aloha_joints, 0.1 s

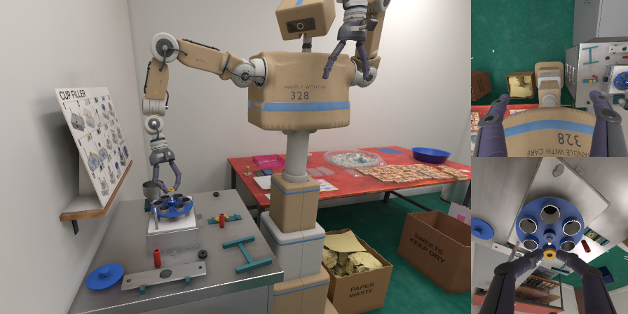R joints -17 111 -77 103 25 15 -21, 135 -583 1047, 31 17 -93, -50 87 0, 18, tips 0 -17 146, 0 17 146. L joints 160 -13 -118 81 -44 73 -71, 283 -15 1440, 0 0 -100, 0 -100 0, 126, tips 0 75 146, 0 -74 147. Torso joints 741. Base. Camera 941 -549 1409, -92 24 -30, 25 97 0
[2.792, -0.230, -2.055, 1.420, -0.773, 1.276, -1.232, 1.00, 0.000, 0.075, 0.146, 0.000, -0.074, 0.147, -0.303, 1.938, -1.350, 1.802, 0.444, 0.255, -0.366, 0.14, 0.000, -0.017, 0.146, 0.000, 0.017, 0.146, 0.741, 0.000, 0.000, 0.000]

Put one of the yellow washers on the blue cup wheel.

[2.792, -0.231, -2.056, 1.420, -0.773, 1.276, -1.232, 1.00, 0.000, 0.075, 0.146, 0.000, -0.074, 0.147, -0.309, 1.895, -1.322, 1.763, 0.414, 0.262, -0.368, 0.02, 0.000, -0.012, 0.144, 0.000, 0.009, 0.143, 0.740, 0.000, 0.000, 0.000]
